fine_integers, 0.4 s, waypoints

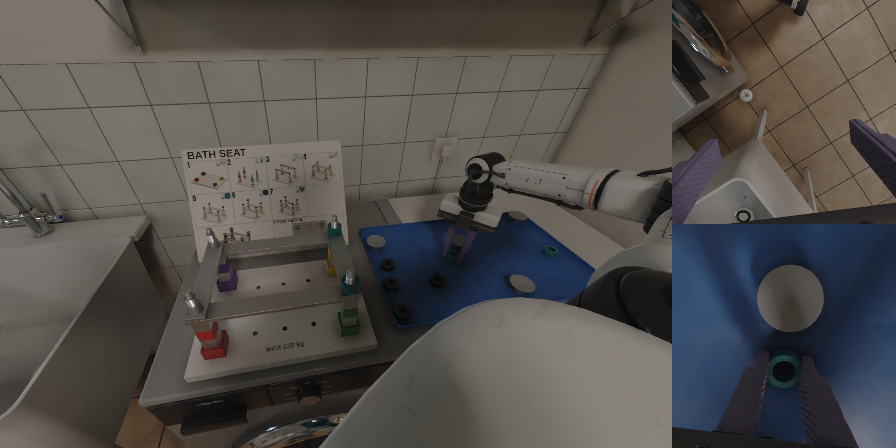R 264 -659 19, 0 0 -100, -99 -14 0, 29. L 400 240 286, 0 0 -100, -48 88 0, 128. Base. Head -46 37. Camera 131 -62 522, 56 -57 -60, -72 -70 0
26388,-65853,1912,-23718,20532,19,2918,40012,23959,28567,7819,-30415,30,12800,0,0,0,-7991,6480

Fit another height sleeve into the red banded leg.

26402,-65845,3208,-23716,20528,3,0,40037,23974,28544,7819,-30415,30,12800,-1,-1,-1,-7991,6479
